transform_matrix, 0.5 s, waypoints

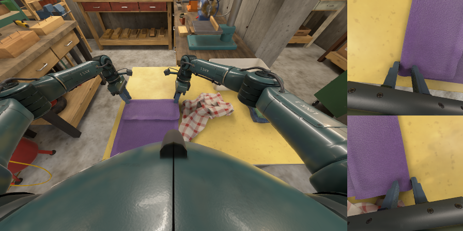R 564 -13 839, -14 26 -95, 99 0 -14, 28. L 561 254 839, -13 -27 -95, -99 -1 14, 28. Base. Head 0 54. Camera 102 0 1323, 58 0 -81, 0 -100 0
right matrix: 0.035 0.990 -0.139 0.564 0.964 0.004 0.265 -0.013 0.263 -0.144 -0.954 0.839; gripper: 0.028
left matrix: 0.047 -0.990 -0.134 0.561 -0.963 -0.009 -0.271 0.254 0.267 0.142 -0.953 0.839; gripper: 0.028
base: 0.000 0.000 0.000
head: -0.001 0.948

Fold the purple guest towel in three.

right matrix: 0.035 0.990 -0.138 0.556 0.964 0.003 0.265 -0.013 0.262 -0.142 -0.954 0.838; gripper: 0.012
left matrix: 0.048 -0.990 -0.129 0.553 -0.963 -0.012 -0.270 0.254 0.266 0.138 -0.954 0.837; gripper: 0.012
head: -0.001 0.947
